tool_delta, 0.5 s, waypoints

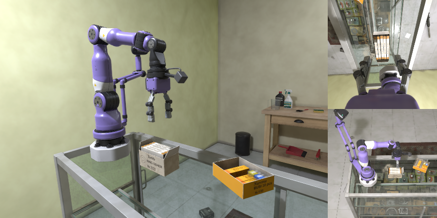R -16 114 542, 0 100 -4, -70 -2 -72, 60. Camera 1380, -1 16 99, 100 4 0

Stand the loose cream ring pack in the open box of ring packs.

done
